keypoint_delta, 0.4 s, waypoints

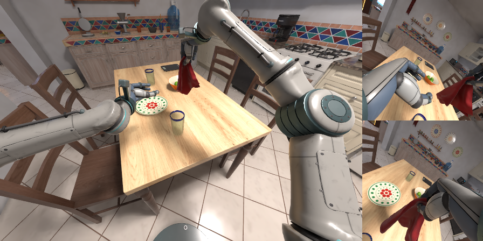R 17 180 564, -13 97 20, -33 -23 92, 0, tips 17 43 119, 21 58 122, 4 58 122, -12 53 120, -28 55 107. L -120 245 444, 70 25 67, 69 1 -73, 45, tips 15 -18 122, 21 -78 123, 4 -78 123, -13 -78 119, -28 -80 107. Camera 539, 0 69 73, 100 0 0

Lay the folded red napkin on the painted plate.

R498497504515502488509502496t501513495i499488496m500496498r500500500l500500500 L509513496499485508505487500t500500500r500499500l500500500
